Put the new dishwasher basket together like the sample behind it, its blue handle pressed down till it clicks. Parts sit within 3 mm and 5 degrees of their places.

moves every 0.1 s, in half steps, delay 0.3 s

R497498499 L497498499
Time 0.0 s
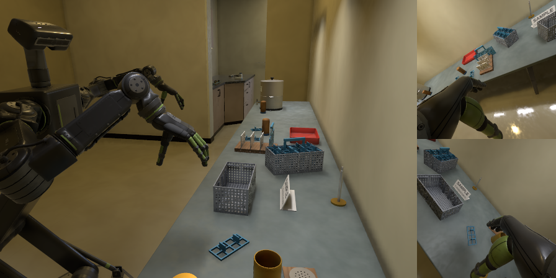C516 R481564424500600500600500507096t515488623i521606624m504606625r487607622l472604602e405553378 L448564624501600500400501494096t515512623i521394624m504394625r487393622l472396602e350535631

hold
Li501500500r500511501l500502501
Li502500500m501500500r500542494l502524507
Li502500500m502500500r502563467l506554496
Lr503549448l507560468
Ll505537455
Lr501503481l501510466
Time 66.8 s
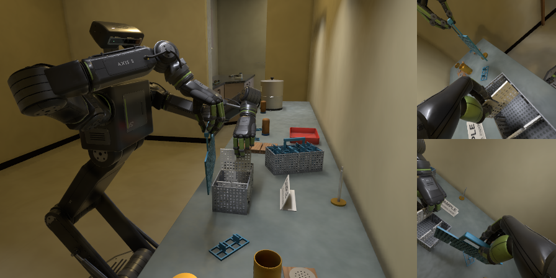C516 R500546436503600504599498485006t516531625i525552626m504554625r488555621l473551609e410513398 L527583488502600502533498595000t514462624i523446625m504450624r490457556l478458551e501566568

L492498507494508490500
L485498514488514479500
L488498512491510485500
L494498506497504495500
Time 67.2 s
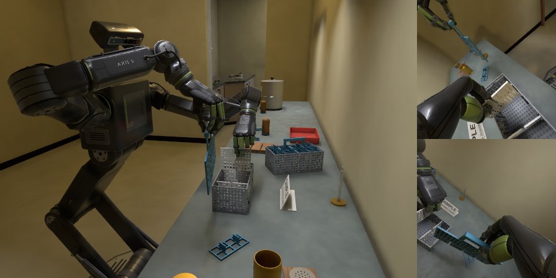C516 R500546436503600504599498485006t516531625i525552626m504554625r488555621l473551609e410513398 L527582488503600501533498594000t514462624i523446625m504450624r490457556l478458551e502565568

hold
hold
hold
hold
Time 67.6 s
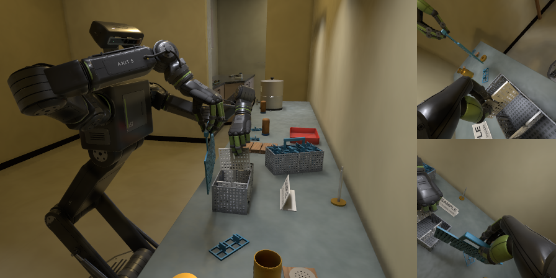C516 R500546436503600504599498485006t516531625i525552626m504554625r488555621l473551609e410513398 L525582490512599495539500592000t514462624i523446625m504450624r490457556l478458551e501568572

L498504504502500499500i499507497m502509495
L497512502502500496500
L498516501
L497516502t498485495i499505498m499507497
L491510505
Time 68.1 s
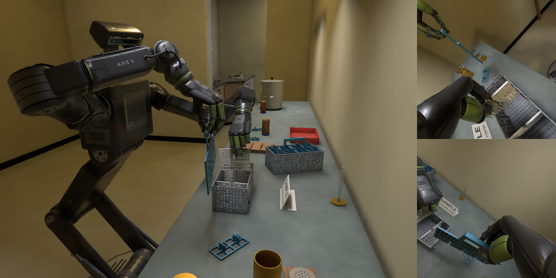C516 R500546436503600504599498484006t516531625i525552626m504554625r488555621l473551609e410513398 L525583490512599496539499592000t514462624i523446625m504450624r490457556l478458551e501568572

L489502504501498502500
L495504503501498506500
L503510501503500512500
L507512500503502512500
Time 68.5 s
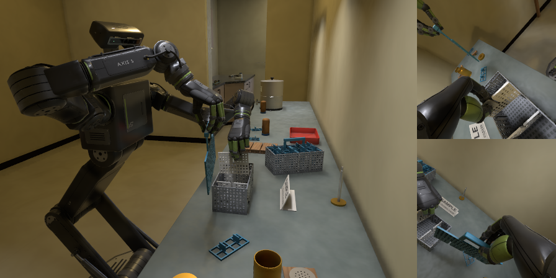C516 R500546436503600504599498485006t516531625i525552626m504554625r488555621l473551609e410513398 L524587490513599497539498592000t514462624i523447625m507449625r490457556l478458551e500570573

L505510501501500509500i499506498m498508495
L501512502500500504500
L499512503
L499514503m500509495
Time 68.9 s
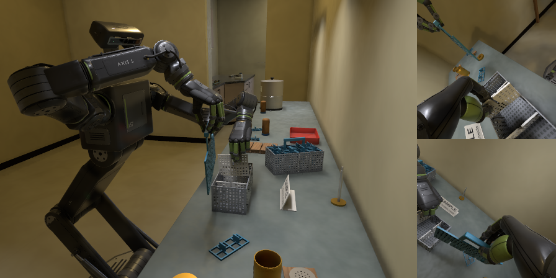C516 R500546436503600504599498485006t516531625i525552626m504554625r488555621l473551609e410513398 L525589490506600499539499592000t514462624i523447625m507449625r490457556l478458551e500570571

L499514503
L497510502
hold
hold
